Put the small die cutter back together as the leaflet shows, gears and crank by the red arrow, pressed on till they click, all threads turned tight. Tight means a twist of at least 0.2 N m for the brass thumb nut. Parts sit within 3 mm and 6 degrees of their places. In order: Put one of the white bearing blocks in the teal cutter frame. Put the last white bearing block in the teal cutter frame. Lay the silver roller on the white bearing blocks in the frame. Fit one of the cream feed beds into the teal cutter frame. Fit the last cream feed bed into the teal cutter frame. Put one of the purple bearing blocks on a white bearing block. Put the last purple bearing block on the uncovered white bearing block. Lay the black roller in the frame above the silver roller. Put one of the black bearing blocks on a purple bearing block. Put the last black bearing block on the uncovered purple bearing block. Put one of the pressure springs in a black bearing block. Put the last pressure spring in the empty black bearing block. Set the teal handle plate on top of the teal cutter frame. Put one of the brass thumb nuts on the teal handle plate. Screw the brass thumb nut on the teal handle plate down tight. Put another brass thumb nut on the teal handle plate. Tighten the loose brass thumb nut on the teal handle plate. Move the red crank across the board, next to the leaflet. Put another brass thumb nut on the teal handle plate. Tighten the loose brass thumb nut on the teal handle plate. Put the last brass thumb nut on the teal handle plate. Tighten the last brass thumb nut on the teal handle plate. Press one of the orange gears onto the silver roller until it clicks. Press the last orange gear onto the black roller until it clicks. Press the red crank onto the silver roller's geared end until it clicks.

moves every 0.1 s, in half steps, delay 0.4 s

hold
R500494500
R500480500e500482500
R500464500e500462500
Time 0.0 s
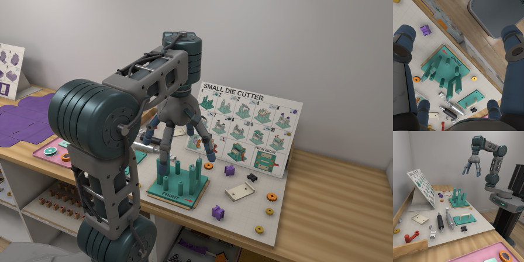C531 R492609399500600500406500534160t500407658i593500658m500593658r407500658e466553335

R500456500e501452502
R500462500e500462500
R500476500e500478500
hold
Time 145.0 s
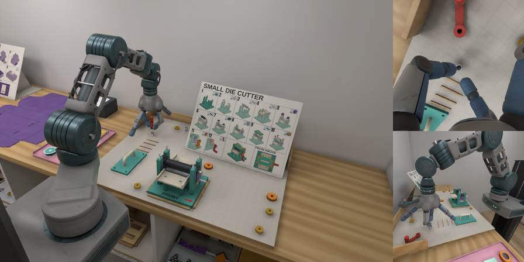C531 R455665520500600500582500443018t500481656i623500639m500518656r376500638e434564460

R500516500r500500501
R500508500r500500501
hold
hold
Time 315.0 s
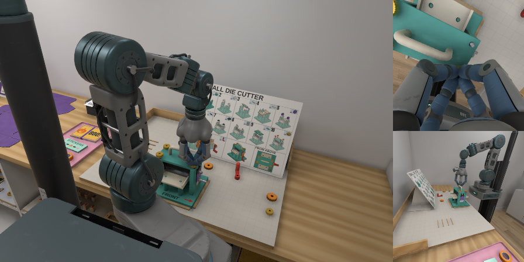C531 R503637424501600500566500425006t500488656i512500656m500512656r487500656e464544370

R499510498498508501500
hold
hold
R499500498
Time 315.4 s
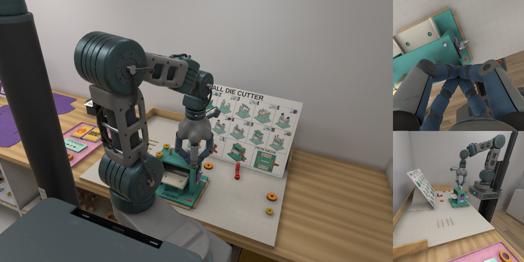C531 R503637424501600500497500400006t500488656i512500656m500512656r487500656e464544370

R499492498500492500500
R499490498500452500500
R499492498500406500500
R500498500500382500500t500498502i503500501m500503502r497500502
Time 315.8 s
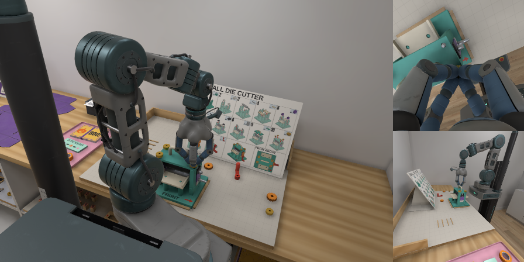C531 R503637424501600500494500400006t500488656i512500656m500512656r487500656e464544370

R501502502498376501500
R500500500498376501500t500498501e499496506
R500500500500376500500
R499500498500376500500
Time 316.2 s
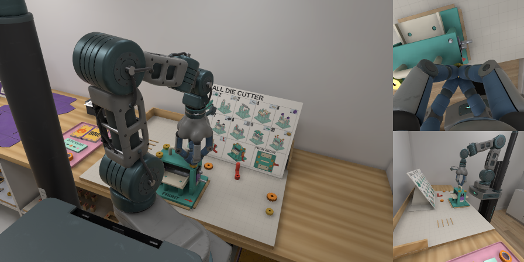C531 R503636423501600500527500404003t500489656i511500656m500511656r489500656e463544369

R503500501499376498500
R501500502499376498500
R498500501500376500500
R500500500498376501500
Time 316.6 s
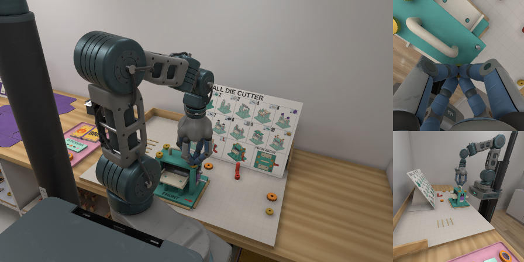C531 R503636424500600500592500461008t500486657i514500657m500514657r486500657e463543370

R502502499497376499500
R502500499499376498500
R500500500500376500500
R500500500498376501500
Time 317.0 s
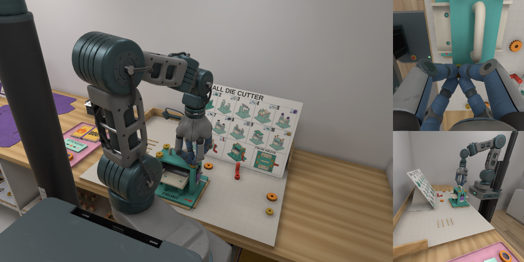C531 R503636424501600501588499547008t500486657i514500657m500514658r486500657e463544370

R500500500497376499500
R500500500499376498500e498496504
R500500500500376500500
R499500498500376500500
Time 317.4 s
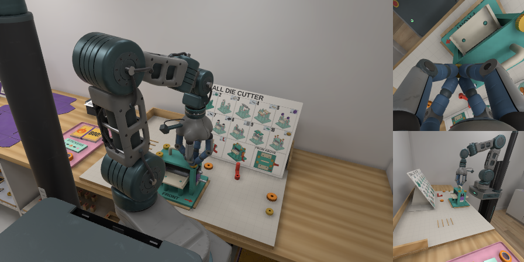C531 R503636424501600501529499596008t500486657i514500657m500514658r486500657e463544369

R501500502499376498500
R501500502499376498500
R499500498499376498500
R501500497500376500500
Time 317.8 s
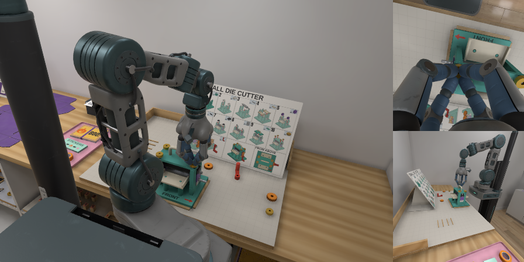C531 R503636424500600500434500575008t500486657i514500657m500514658r486500657e463543370

R500502500500384500500
R500510500499426498500
R500518500499480498500
R500512500500546500500
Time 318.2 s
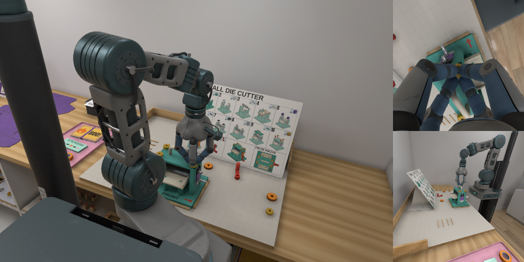C531 R503636424501600500400501496009t500486657i514500657m500514658r486500657e464544369

R500510500501596502500
R500510500501620502500
R500510500500626500500i500500501
R500510500498628501500t500500501
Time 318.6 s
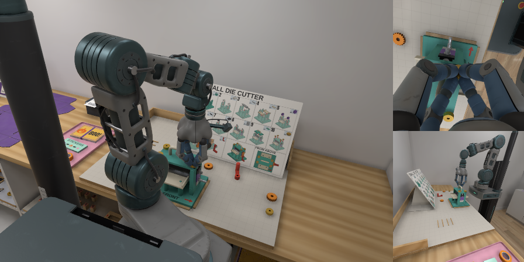C531 R503637424501600500416501445008t500486657i514500657m500514657r486500657e464544369

R500510500499628503500
R500512500501626502500t500499501
R499512498501626502500
R499512498501628502500
